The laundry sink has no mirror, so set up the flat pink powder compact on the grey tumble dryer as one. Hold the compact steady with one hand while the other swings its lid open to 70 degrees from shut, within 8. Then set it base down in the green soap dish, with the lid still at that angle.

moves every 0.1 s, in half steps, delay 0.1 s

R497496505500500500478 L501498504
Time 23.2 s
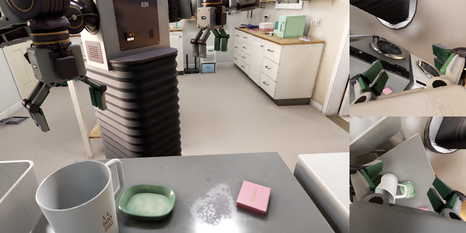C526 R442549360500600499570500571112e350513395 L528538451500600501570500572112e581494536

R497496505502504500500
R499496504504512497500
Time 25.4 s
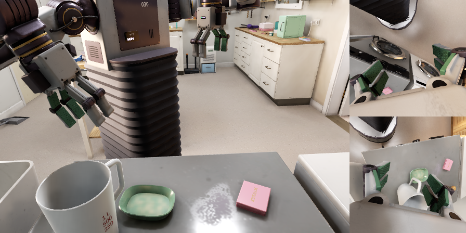C526 R452549358538592509578474443090e350533401 L528538451500600501570500572112e581494536

R520496500509538492500
R520496500509538494500
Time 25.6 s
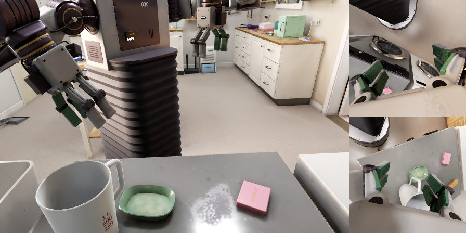C526 R454549358541591507568474432090e350535402 L528538451500600501570500572112e581494536

R520496498509536494500
R522498497509536492500
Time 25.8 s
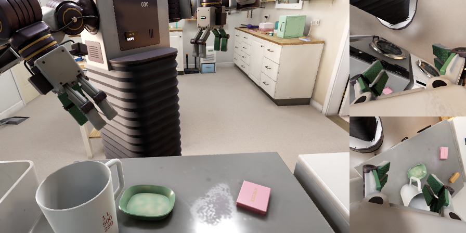C526 R456549357544590504558475422090e350535402 L528538451500600501570500572112e581494536

R524498499511538492500
R524498499509538492500
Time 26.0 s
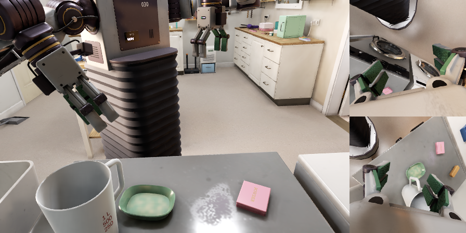C526 R459549357547588501545477414090e351537402 L528538451500600501570500572112e581494536

R526498499509536492500
R528498498509536492500
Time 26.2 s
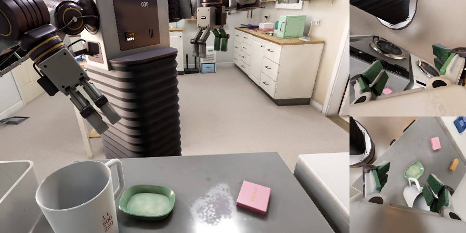C526 R461549356549587498536478409090e351537402 L528538451500600501570500572112e581494536

R528496498509538492500
R528496496509538492500
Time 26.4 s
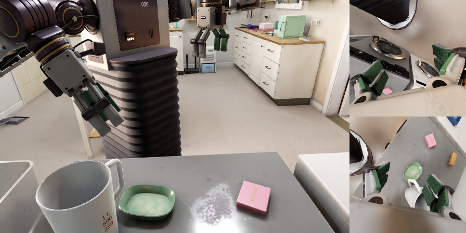C526 R464549356551586494522481404090e352537402 L528538451500600501570499572112e581494536

R528498498509538492500
R530498496509536492500
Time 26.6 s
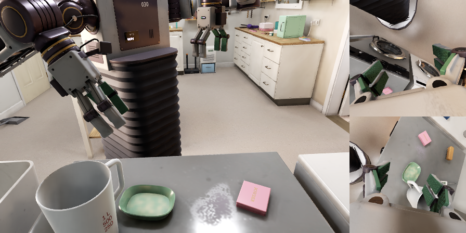C526 R468549355552585489505484401090e353537401 L528538451500600501570499572112e581494535

R532500495509536492500
R532500495509538494500
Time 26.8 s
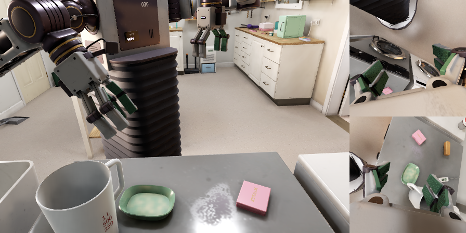C526 R471550354553584486494487401090e354537399 L528538451500600501570499572112e581494535

R534500497509538492500
R536498496509538492500
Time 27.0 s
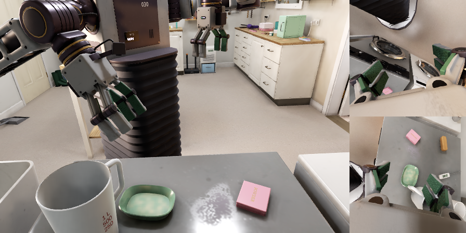C526 R476550353552583481477492403090e356536398 L528538451500600501570499572112e581494535

R536500496509536492500
R536500496509536492500
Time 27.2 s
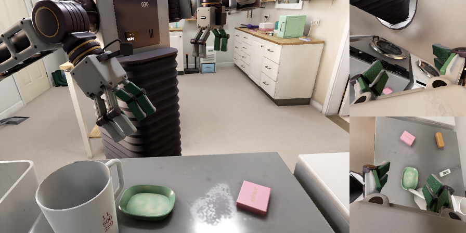C526 R479550353552583477467495406090e359536396 L528538451500600501570499572112e581494535

R544504495507530494500
R556506492503516495500
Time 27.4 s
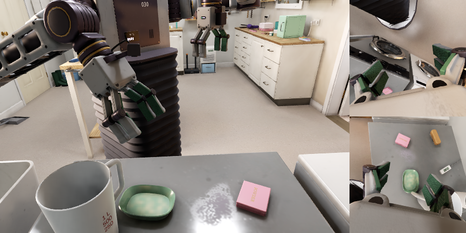C526 R483551352551582474456499410090e363539394 L528538451500600501570499572112e581494535

R565506490502506498500
R579510487
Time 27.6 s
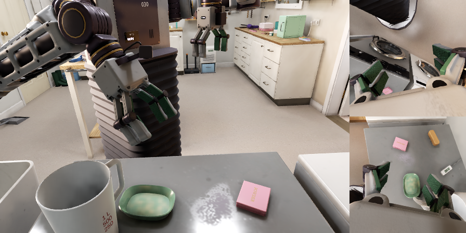C526 R490552351550582473453500412090e371542392 L528538451500600501570499572112e581494535

R597516486
R607524486e616540488
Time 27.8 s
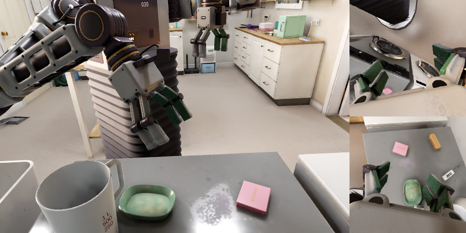C526 R503555348550582474453500412090e381545389 L528538451500600501570499572112e581494535

R607528486
R605536484
